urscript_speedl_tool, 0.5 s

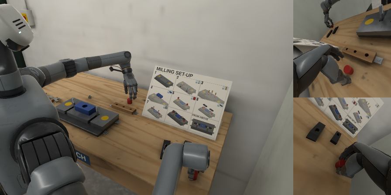R 193 612 501, 1 100 0, 49 0 87, 26, tips 17 25 124, 25 67 125, 6 68 124, -13 40 66. L -97 575 1059, 0 100 0, -50 0 86, 71, tips 17 -3 124, 28 -90 125, 6 -90 125, -13 -41 67. Base. Camera 637, 1 49 87, 100 -2 0

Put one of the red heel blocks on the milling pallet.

speedl(in_tool([0.010, 0.001, -0.093, 0.00, 0.00, -0.01]), a=5) # right
rq_move(228) # right
set_thumb([0.002, 0.013, -0.003]) # right
set_index([-0.001, -0.004, -0.001]) # right
set_middle([0.000, -0.007, -0.001]) # right
set_ring([0.000, 0.000, -0.007]) # right
speedl(in_tool([0.000, 0.000, 0.000, 0.00, 0.00, 0.00]), a=5) # left
rq_move(67) # left
set_thumb([0.000, 0.000, 0.000]) # left
set_index([0.000, 0.000, 0.000]) # left
set_middle([0.000, 0.000, 0.000]) # left
set_ring([0.000, 0.000, 0.000]) # left
set_base([0.000, 0.000, 0.000])
